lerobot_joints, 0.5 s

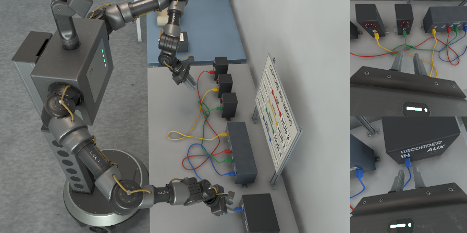R joints 65 42 -83 70 -33 -20 -88, 727 -345 852, 63 12 -77, 19 -98 0, 25. L joints 106 30 -126 133 -60 -47 -1, 511 207 976, 62 -8 -78, -14 -99 0, 28. Torso joints 775. Base. Camera 567 -928 2139, -8 62 -78, 99 13 0
{"right_j1.pos": 65.2, "right_j2.pos": 41.6, "right_j3.pos": -82.9, "right_j4.pos": 70.2, "right_j5.pos": -33.1, "right_j6.pos": -19.9, "right_j7.pos": -87.8, "right_grip.pos": 22, "left_j1.pos": 105.5, "left_j2.pos": 29.6, "left_j3.pos": -125.9, "left_j4.pos": 133.4, "left_j5.pos": -59.8, "left_j6.pos": -47.5, "left_j7.pos": -1.0, "left_grip.pos": 25, "t1.pos": 774.8, "forward.pos": 0.0, "left.pos": 0.0, "turn_left.pos": 0.0}

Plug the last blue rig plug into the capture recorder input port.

{"right_j1.pos": 69.6, "right_j2.pos": 54.0, "right_j3.pos": -79.1, "right_j4.pos": 94.2, "right_j5.pos": -45.6, "right_j6.pos": -26.7, "right_j7.pos": -76.2, "right_grip.pos": 22, "left_j1.pos": 105.5, "left_j2.pos": 29.5, "left_j3.pos": -125.9, "left_j4.pos": 133.4, "left_j5.pos": -59.8, "left_j6.pos": -47.5, "left_j7.pos": -1.0, "left_grip.pos": 25, "t1.pos": 774.7, "forward.pos": 0.0, "left.pos": 0.0, "turn_left.pos": 0.0}
